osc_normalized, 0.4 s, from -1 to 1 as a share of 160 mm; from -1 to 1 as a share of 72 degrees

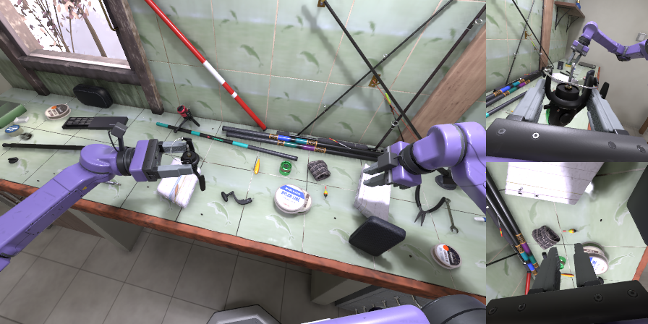R 413 -405 176, 34 13 -93, -89 35 -28, 24. L 487 69 255, -7 -100 0, -100 7 -1, 62. Base. Head -9 50. Camera 126 -12 656, 63 -10 -77, -15 -99 0

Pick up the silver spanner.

[-0.158, -0.563, -0.128, 0.076, 0.107, -0.336, 0.48, 0.000, 0.000, 0.000, 0.000, 0.000, 0.000, -0.10, 0.000, 0.000, 0.000, 0.000, 0.000]
